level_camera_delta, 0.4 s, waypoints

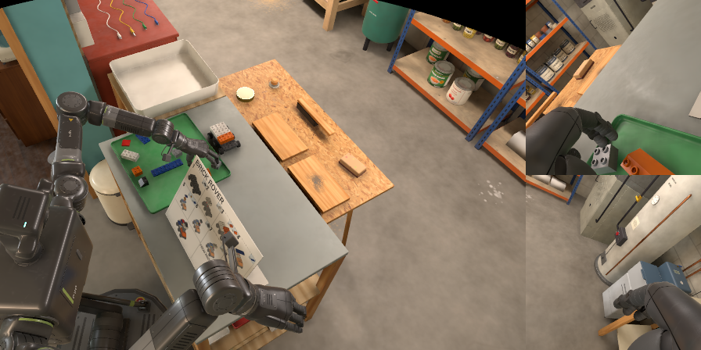R 65 852 254, 0 100 0, 100 0 3, 96, tips 15 -12 123, 21 106 124, 4 106 125, -13 107 122, -28 104 102. L -162 1255 939, 16 99 0, -99 16 -1, 78, tips 15 0 124, 23 -93 125, 6 -93 125, -10 -40 66, -21 -39 59. Base. Camera 1298, 5 81 58, 100 -6 0

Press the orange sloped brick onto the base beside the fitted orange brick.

R500501499500500500500 L498490500500500500499t500499500i500500500m500499500r500500499l500500500 B500500500
